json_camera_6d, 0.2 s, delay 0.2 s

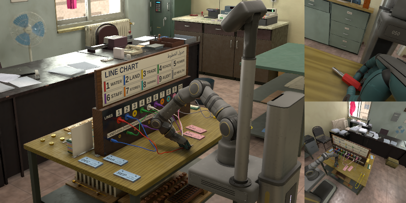R 179 249 2190, 37 70 61, 70 23 -68, 6, tips 14 25 91, 15 51 92, 6 36 62. Base. Camera 942, -1 -95 -32
{"arm": {"position": [0.179, 0.249, 2.190], "rotation": [0.615, -0.677, 0.404, 0.697, 0.228, -0.680], "gripper": 0.006, "thumb": [0.014, 0.025, 0.091], "index": [0.015, 0.051, 0.092], "middle": [0.006, 0.036, 0.062]}, "base": [0.000, 0.000, 0.000]}

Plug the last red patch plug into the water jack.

{"arm": {"position": [0.177, 0.245, 2.189], "rotation": [0.615, -0.675, 0.407, 0.700, 0.230, -0.676], "gripper": 0.000, "thumb": [0.019, 0.051, 0.073], "index": [0.021, 0.027, 0.072], "middle": [0.006, 0.037, 0.057]}, "base": [0.000, 0.000, 0.000]}
